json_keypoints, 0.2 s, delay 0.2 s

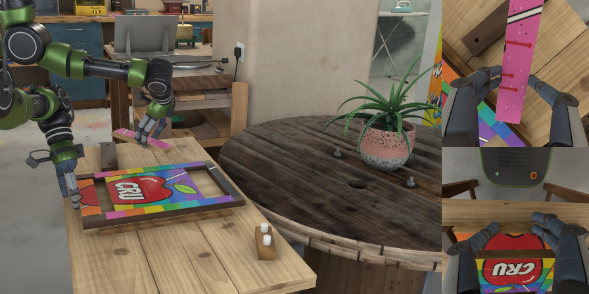R 209 -25 813, 9 5 -99, -13 99 4, 52, tips 0 -35 145, 12 34 147, -12 34 147. L 452 205 859, -29 21 -93, 74 67 -8, 38, tips 0 26 144, 12 -28 147, -12 -30 147. Base. Camera 172 -1131 1356, 34 87 -36, 94 -35 3
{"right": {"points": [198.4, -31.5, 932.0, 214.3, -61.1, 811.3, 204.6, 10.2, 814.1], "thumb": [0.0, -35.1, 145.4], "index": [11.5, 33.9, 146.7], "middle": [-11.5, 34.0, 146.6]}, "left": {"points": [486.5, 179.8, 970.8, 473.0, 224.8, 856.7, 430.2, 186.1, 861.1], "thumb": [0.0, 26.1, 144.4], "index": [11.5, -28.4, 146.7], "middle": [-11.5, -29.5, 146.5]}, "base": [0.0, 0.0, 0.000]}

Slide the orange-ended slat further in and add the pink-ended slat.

{"right": {"points": [253.3, -28.6, 931.5, 269.9, -61.3, 811.7, 259.8, 9.9, 812.5], "thumb": [0.0, -34.9, 145.4], "index": [11.5, 33.3, 146.7], "middle": [-11.5, 34.1, 146.7]}, "left": {"points": [397.8, 164.0, 973.1, 363.7, 167.2, 856.1, 364.3, 124.6, 862.6], "thumb": [0.0, -7.1, 128.9], "index": [11.5, -0.4, 136.7], "middle": [-11.5, -0.6, 136.6]}, "base": [0.1, 0.0, 0.000]}
